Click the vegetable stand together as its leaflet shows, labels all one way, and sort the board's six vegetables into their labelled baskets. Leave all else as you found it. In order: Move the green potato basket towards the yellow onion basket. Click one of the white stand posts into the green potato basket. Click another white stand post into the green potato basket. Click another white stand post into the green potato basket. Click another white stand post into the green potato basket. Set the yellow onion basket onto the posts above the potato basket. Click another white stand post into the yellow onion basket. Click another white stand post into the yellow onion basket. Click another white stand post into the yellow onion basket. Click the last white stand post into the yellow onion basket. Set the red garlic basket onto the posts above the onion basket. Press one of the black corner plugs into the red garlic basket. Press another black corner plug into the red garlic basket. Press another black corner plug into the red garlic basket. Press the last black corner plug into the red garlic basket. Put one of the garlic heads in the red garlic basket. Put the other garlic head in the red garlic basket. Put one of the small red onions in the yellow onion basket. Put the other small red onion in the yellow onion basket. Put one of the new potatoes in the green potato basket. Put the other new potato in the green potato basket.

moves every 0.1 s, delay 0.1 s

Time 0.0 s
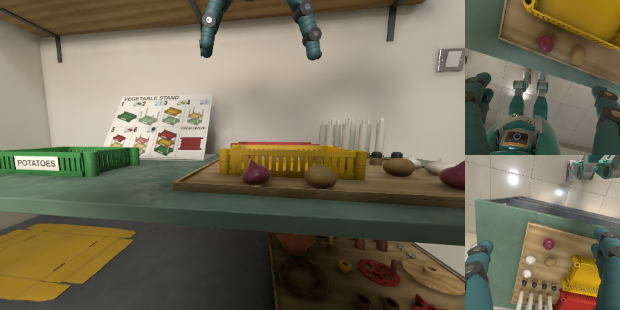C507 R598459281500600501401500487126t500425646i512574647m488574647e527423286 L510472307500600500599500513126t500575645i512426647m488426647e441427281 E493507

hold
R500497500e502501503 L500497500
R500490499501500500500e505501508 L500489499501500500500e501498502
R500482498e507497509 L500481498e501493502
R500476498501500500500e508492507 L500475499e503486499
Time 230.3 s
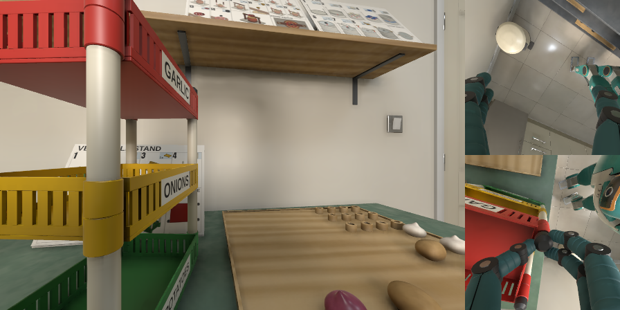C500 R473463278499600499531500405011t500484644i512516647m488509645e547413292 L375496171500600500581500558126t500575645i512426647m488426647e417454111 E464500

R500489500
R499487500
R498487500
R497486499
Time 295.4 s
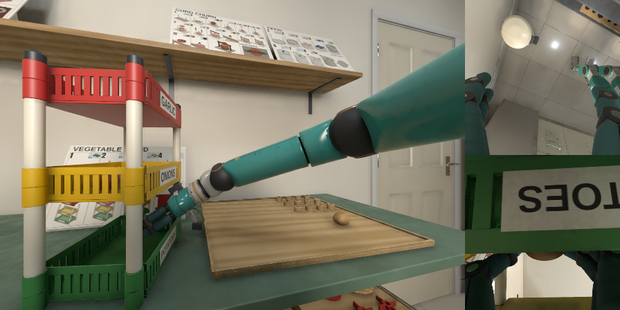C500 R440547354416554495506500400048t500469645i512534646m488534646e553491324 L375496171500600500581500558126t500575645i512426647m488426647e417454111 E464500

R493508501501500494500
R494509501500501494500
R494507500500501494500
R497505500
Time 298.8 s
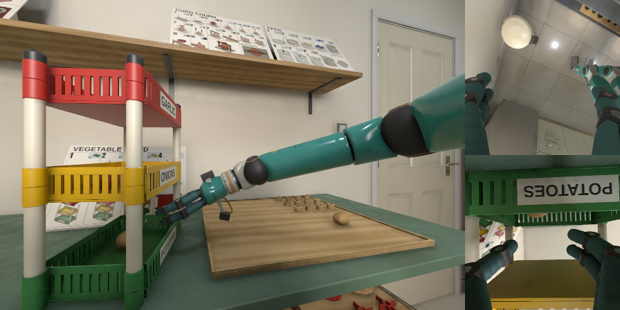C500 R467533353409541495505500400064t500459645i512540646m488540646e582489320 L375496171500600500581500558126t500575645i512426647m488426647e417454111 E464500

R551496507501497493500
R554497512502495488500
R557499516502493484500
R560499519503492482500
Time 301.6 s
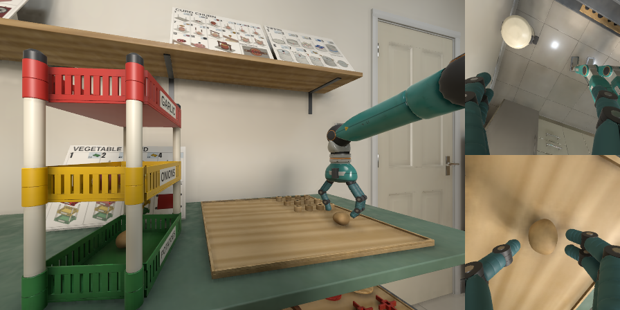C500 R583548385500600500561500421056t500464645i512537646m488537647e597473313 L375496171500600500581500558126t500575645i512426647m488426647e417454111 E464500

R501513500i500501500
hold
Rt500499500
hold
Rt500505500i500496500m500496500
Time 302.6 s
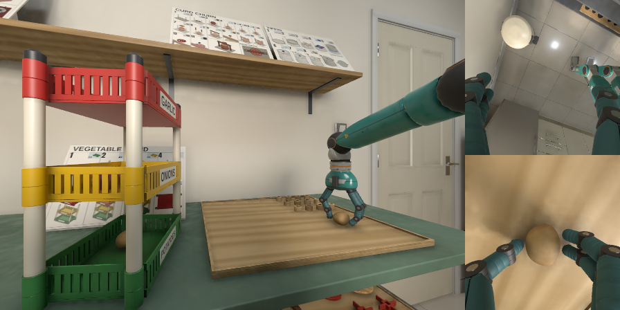C500 R584551385500600500561500421045t500469646i512531646m488532647e597474313 L375496171500600500581500558126t500575645i512426647m488426647e417454111 E464500

Rt500506500i500495500m500495500
Rt500506500i500495500m500495500
Rt500502499i500499500m500499500
Rt500512496i500492498m500492498
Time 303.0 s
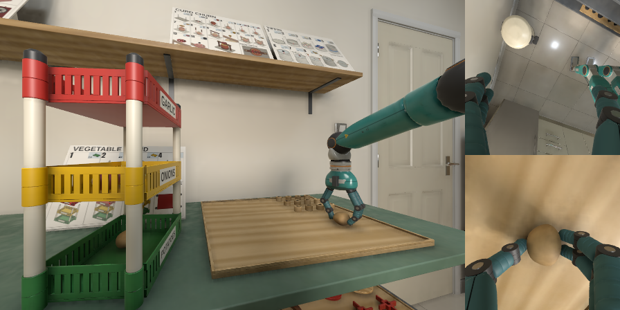C500 R584551385500600500561500421039t500472646i512528647m488529647e597474313 L375496171500600500581500558126t500575645i512426647m488426647e417454111 E464500

Rt500522491i500484495m500484495
Rt500530487i500477492m500477492
R498499499t500528488
R490491496498501502500m500477493
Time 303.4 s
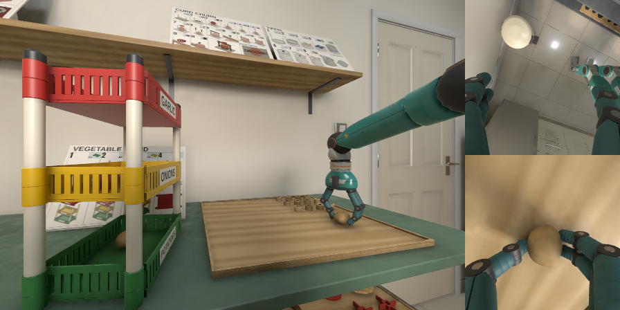C500 R583551385500600500561500421035t500475645i512527646m488528646e597474313 L375495171500600500581500558126t500575645i512426647m488426647e417454111 E464500

R480484493497503505500
R464485486495506510500
R451490480493508513500
R446493478492508515500
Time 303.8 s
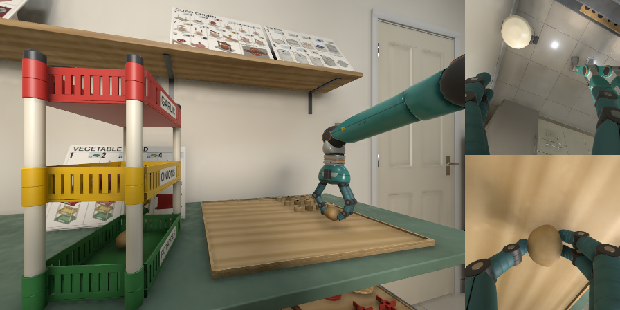C500 R569545379487599493554502416035t500475645i512527646m488528646e598471313 L375495171500600500581500558126t500575645i512426647m488426647e417454111 E464500

R444493477491509516500
R444493477491509516500
R444493477492509516500
R444493477492509516500
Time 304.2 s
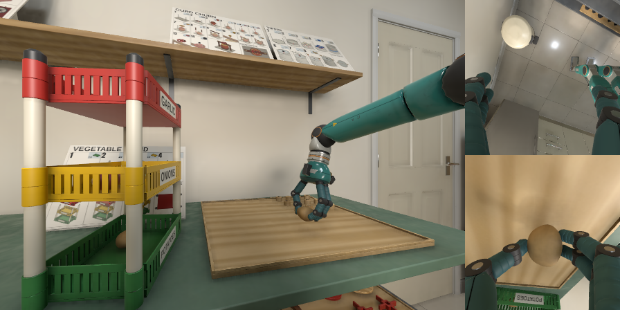C500 R544542369463592485542502409035t500475645i512527646m488528646e599471312 L375495171500600500581500558126t500575645i512426647m488426647e417454111 E464500

R444493477492509516500e499500501
R444493477493509517500e500499500
R443493476495509517500
R444494476497509517500
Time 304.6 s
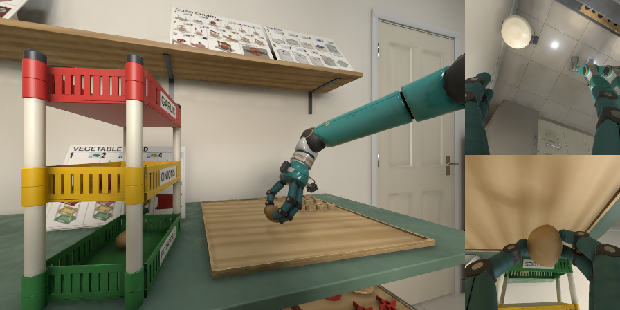C500 R515538357438576483528501404035t500475645i512527646m488528646e599472312 L375496171500600500581500558126t500575645i512426647m488426647e417454111 E464500

R444493476497509518500
R444493476497509518500
R444494476497509518500
R446494477497508517500
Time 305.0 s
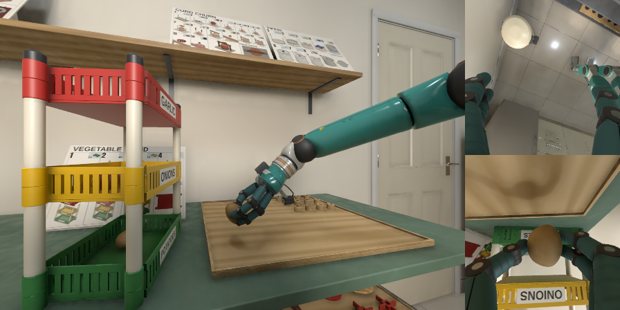C500 R494535348420559488516502401035t500475645i512527646m488528646e598475313 L375496171500600500581500558126t500575645i512426647m488426647e417454111 E464500

R451494479497507515500
R462496484498506512500
R473497489499505509500
R486498494
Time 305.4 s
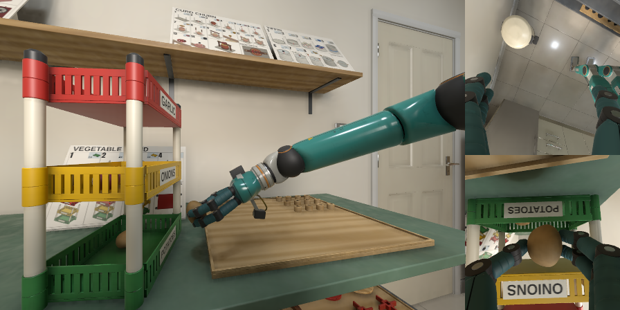C500 R476532340410543494506500400035t500475645i512527646m488528646e594482315 L375496171500600500581500558126t500575645i512426647m488426647e417454111 E464500

hold
hold
hold
R487503500500500502500
R473504500500500503500
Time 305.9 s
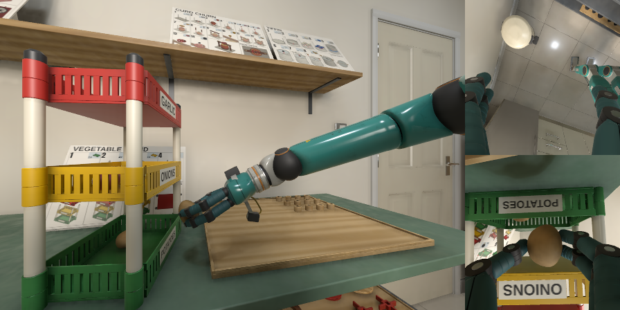C500 R474532340409542495506500400035t500475645i512527646m488528646e593483316 L375495171500600500581500558126t500575645i512426647m488426647e417454111 E464500

R466505500500499503500
R465504500500499503500
R467506499
R470507498500500502500
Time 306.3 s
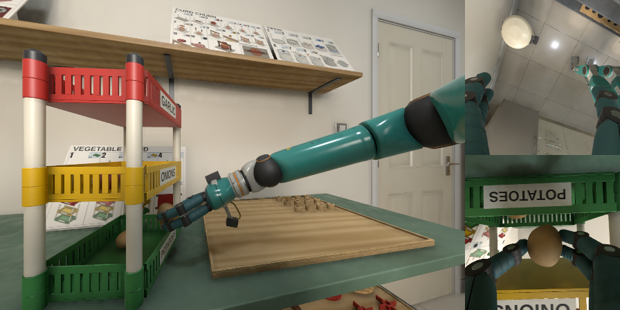C500 R459535340408538493507500400035t500475645i512527646m488528646e581490320 L375496171500600500581500558126t500575645i512426647m488426647e417454111 E464500

R474510497
R477512497
R482512498501500497500
R486512498501500494500
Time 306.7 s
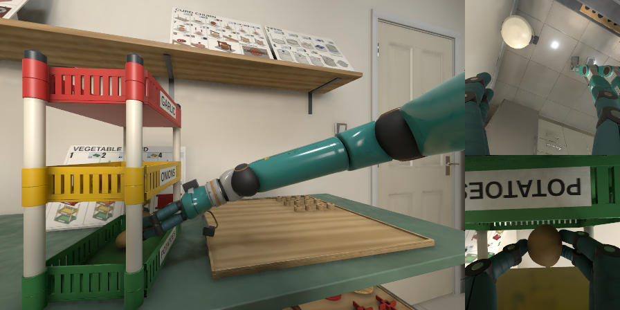C500 R449539339408538493507500400035t500475645i512527646m488528646e571493322 L375496171500600500581500558126t500575645i512426647m488426647e417454111 E464500

R487511498500501493500
R488512497500501492500
R490511498501500492500
R491510498501500492500
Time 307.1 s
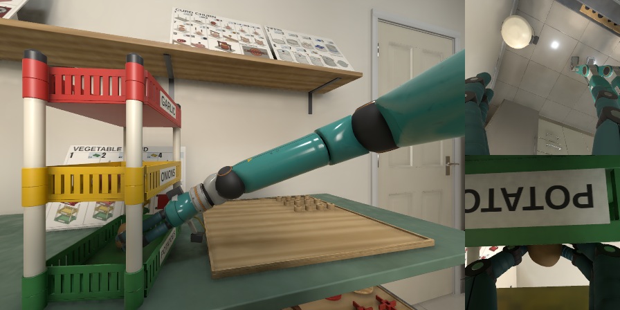C500 R443545337413549494507500400035t500475645i512527646m488528646e562487324 L375496171500600500581500558126t500575645i512426647m488426647e417454111 E464500

R492509499500500492500
R493507499500500492500
R494507499501500493500
R494506499501500494500
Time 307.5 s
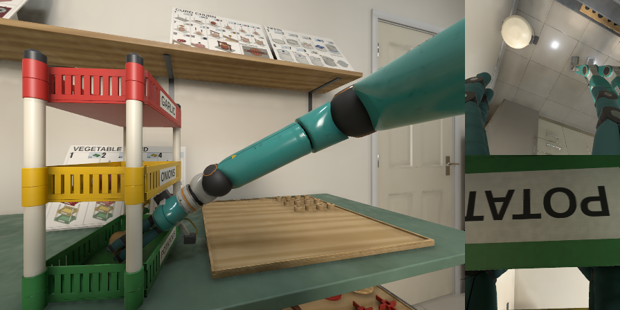C500 R440549337419558494507500400035t500475645i512527646m488528646e553480324 L375496171500600500581500558126t500575645i512426647m488426647e417454111 E464500

R496504500500500496500
hold
Rt500526489i500477492m500476492
hold
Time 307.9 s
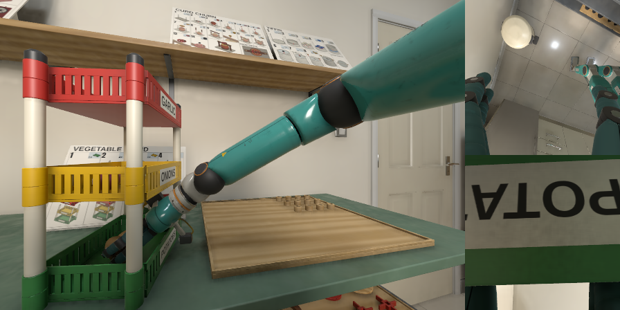C500 R439550337421561494507500400037t500474645i512528646m488528646e550478324 L375496171500600500581500558126t500575645i512426647m488426647e417454111 E464500

Rt500520493i500482495m500482495
Rt500507498i500494499m500494499
Rt500499500i500501500m500501500
Rt500498500i500502500m500502500
Rt500498500i500503500m500503500
Rt500497500i500504500m500504500
Rt500493500i500506500m500505500
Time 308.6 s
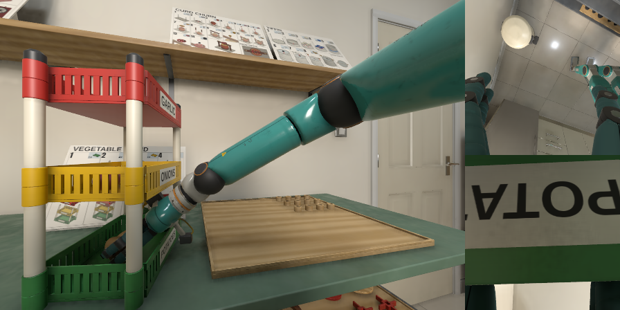C500 R439550337421561494507500400044t500471645i512532646m488532646e550478324 L375496171500600500581500558126t500575645i512426647m488426647e417454111 E464500

Rt500493500i500504500m500503500
Rt500495500i500501500m500501500
hold
hold
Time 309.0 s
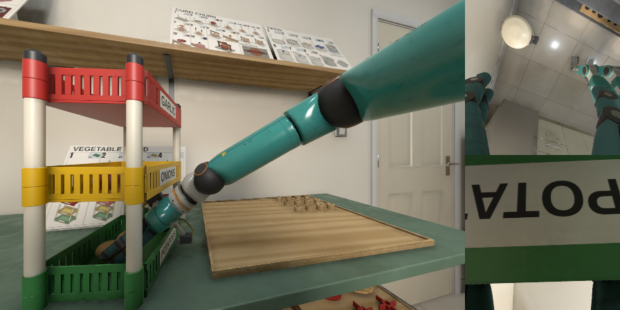C500 R439550337421561494507500400052t500465645i512534646m488534646e550478324 L375496171500600500581500558126t500575645i512426647m488426647e417454111 E464500

hold
hold
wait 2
R504496500500500503500
R508492501500501506500
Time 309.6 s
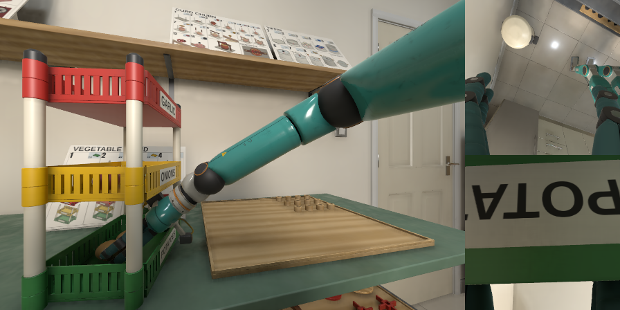C500 R441549337419559494507500400052t500465645i512534646m488534646e551479324 L375496171500600500581500558126t500575645i512426647m488426647e417454111 E464500

R511489502500501509500
R511487502500500511500
R513486502499499511500
R516484503499499511500
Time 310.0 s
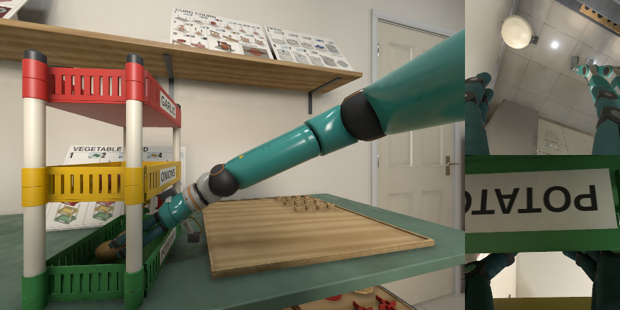C500 R445543338412547494507500400052t500465645i512534646m488534646e564487324 L375496171500600500581500558126t500575645i512426647m488426647e417454111 E464500

R520482504500500510500
R523482504500500507500
R528484503
R533488503499500500500
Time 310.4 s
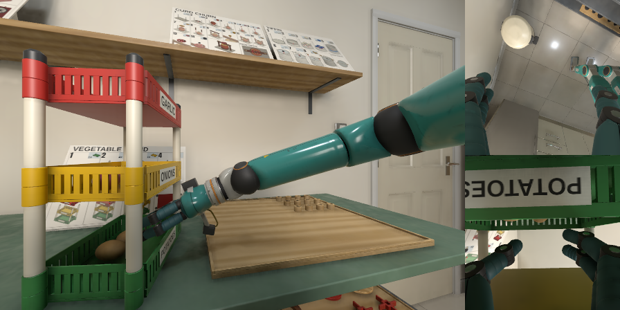C500 R457535340408538494507501400052t500465645i512534646m488534646e577490321 L375496171500600500581500558126t500575645i512426647m488426647e417454111 E464500

R539491504500500498500
R543494503500500497500
R545494502500500497500
R546493502
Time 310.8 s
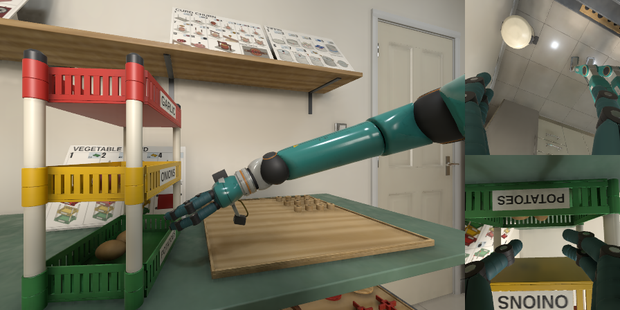C500 R473532341409542495506501400052t500465645i512534646m488534646e592484316 L375496171500600500581500558126t500575645i512426647m488426647e417454111 E464500

R547492503500499499500
R546492503
R539493502
R529495502
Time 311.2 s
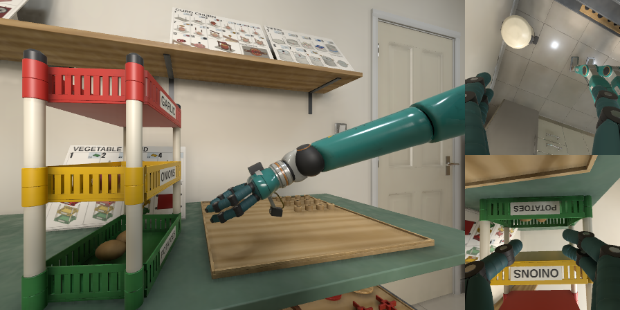C500 R494529342410542494507501400052t500465645i512534646m488534646e606478308 L375496171500600500581500558126t500575645i512426647m488426647e417454111 E464500

R515497501
hold
hold
hold
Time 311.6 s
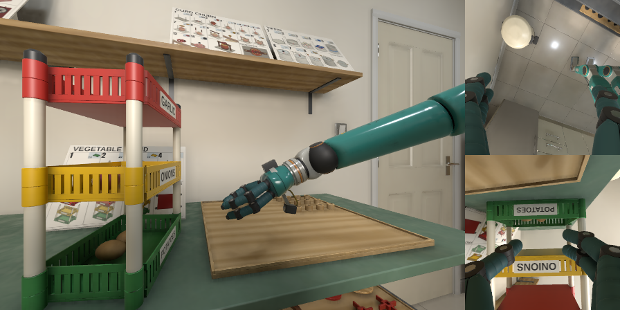C500 R497528342410542494507501400052t500465645i512534646m488534646e608477306 L375496171500600500581500558126t500575645i512426647m488426647e417454111 E464500

hold
hold
hold
hold
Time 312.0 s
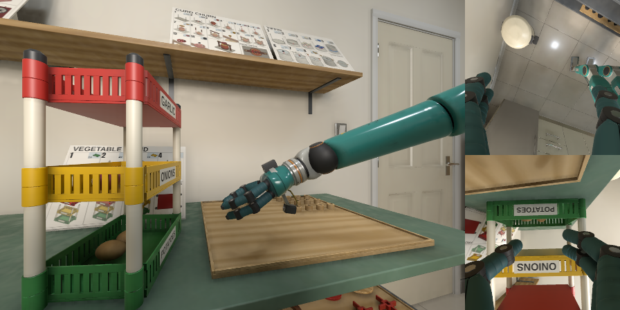C500 R497528342410542494507501400052t500465645i512534646m488534646e608477306 L375496171500600500581500558126t500575645i512426647m488426647e417454111 E464500

hold
hold
hold
hold
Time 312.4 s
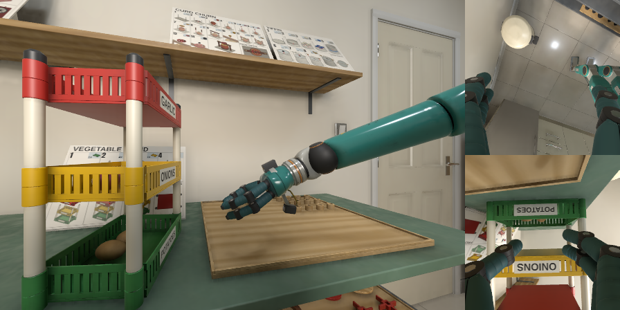C500 R497528342410542494507501400052t500465645i512534646m488534646e608477306 L375496171500600500581500558126t500575645i512426647m488426647e417454111 E464500

done
